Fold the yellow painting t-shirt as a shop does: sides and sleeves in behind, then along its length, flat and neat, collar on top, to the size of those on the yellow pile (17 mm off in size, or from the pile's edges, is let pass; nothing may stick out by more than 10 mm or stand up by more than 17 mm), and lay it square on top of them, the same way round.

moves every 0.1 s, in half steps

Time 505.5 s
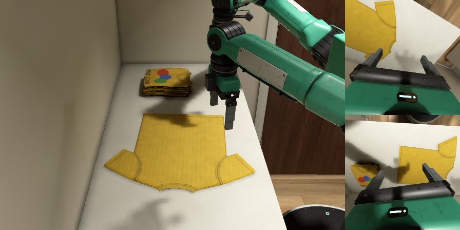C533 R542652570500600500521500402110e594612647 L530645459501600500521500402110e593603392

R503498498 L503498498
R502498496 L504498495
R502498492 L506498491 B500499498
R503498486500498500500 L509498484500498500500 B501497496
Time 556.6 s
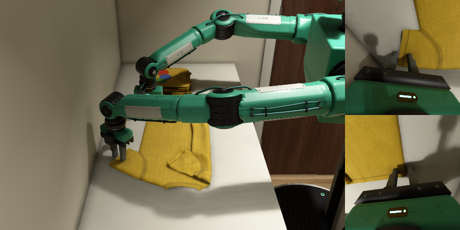C533 R474721577500600500400500507028e552639624 L451720508500600500580500440028e536644472

R504504502 L504504499
R503504501 L503504501
R503506501 L503504501
L504506502
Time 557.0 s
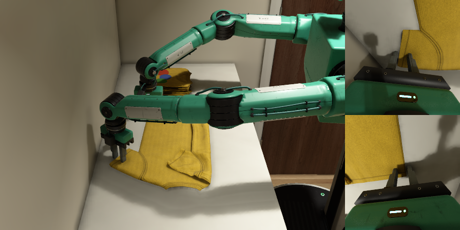C533 R474721577500600500400500507028e552639624 L451721507500600500580500440028e536645472

hold
hold
hold
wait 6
R503504501500500500497 L503506501501500502497
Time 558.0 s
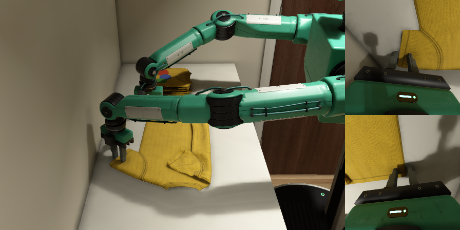C533 R474721577500600500400500507026e552639624 L451721507500600500580500440028e535645472

hold
R501504502498500501497 L503506501500500500497
hold
R501504502500500500497 L504506502500500500497
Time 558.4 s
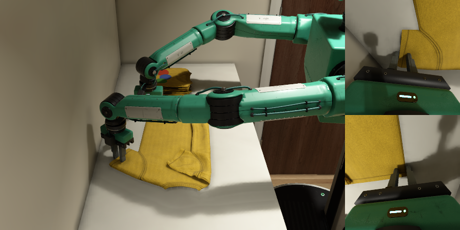C533 R474721577500600499400500508020e552639624 L451721507500600499580499440020e535645473

hold
R501506502501500502497 L503504501503500501497
hold
R501506502500500500497 L503506501500500500497
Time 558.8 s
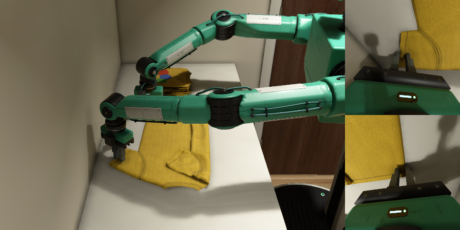C533 R474721577500600500400500508015e552639624 L451721507500600500580500440014e536645472

R501504502
R501504502500500500497 L503506501500500500497
hold
R503506501501500502497 L503506501501500502497
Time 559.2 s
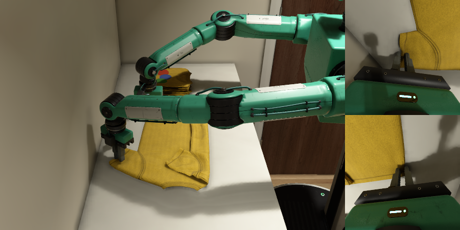C533 R474721577500600500400500508010e551639623 L451721507500600500580500440008e536645472

hold
R501504502500500500497 L501506502500500500497
hold
R501506502498500501497
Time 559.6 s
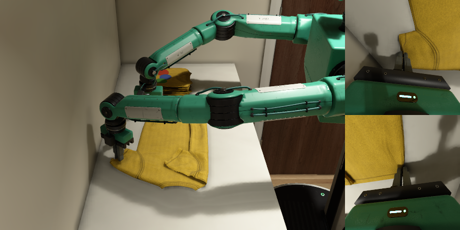C533 R474721577500600500400500508003e551639623 L451721508500600500580500439003e535645472

hold
R503506501500500500500
hold
hold
